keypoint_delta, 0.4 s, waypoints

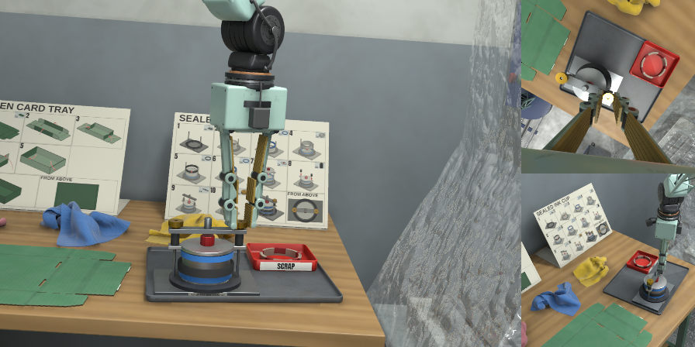R -15 307 1214, 0 100 0, 90 0 43, 25. Camera 451, 1 18 98, 100 -7 0

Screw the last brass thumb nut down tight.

R500500500503501527497501473
